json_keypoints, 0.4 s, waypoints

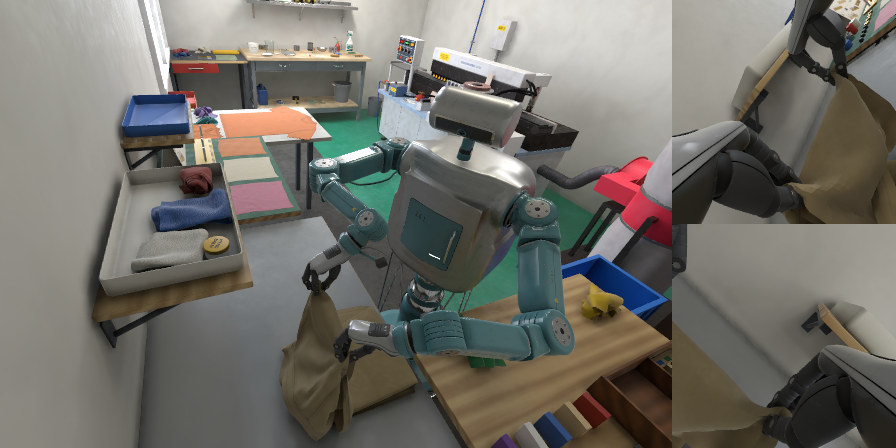R 575 -32 228, 21 -7 -98, 93 -30 22, 0, tips 16 34 124, 22 49 125, 4 50 124. L 635 154 227, 30 -21 -93, -49 80 -34, 0, tips 15 -38 125, 22 -52 126, 6 -52 126. Base. Camera 937 400 860, -55 -58 -59, -76 65 7
{"right": {"points": [549.9, -23.7, 344.6, 565.5, -28.7, 225.3, 584.5, -34.7, 229.7], "thumb": [16.2, 33.8, 124.0], "index": [21.8, 48.9, 125.2], "middle": [4.0, 49.6, 123.9]}, "left": {"points": [599.2, 179.0, 338.2, 630.6, 161.8, 223.2, 640.4, 145.7, 230.0], "thumb": [15.2, -38.4, 125.5], "index": [21.8, -52.0, 126.2], "middle": [6.0, -51.8, 125.8]}, "base": [0.0, 0.0, 0.000]}

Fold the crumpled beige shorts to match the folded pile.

{"right": {"points": [524.4, -9.2, 320.7, 534.3, -12.5, 200.8, 553.2, -18.1, 204.1], "thumb": [19.4, 64.3, 109.9], "index": [17.8, 26.4, 113.0], "middle": [4.9, 41.7, 119.1]}, "left": {"points": [574.1, 189.5, 316.8, 600.0, 178.1, 199.7, 609.2, 161.2, 205.1], "thumb": [19.4, -74.9, 107.6], "index": [18.6, -28.0, 114.2], "middle": [5.0, -40.0, 119.3]}, "base": [-0.8, 0.5, 0.000]}
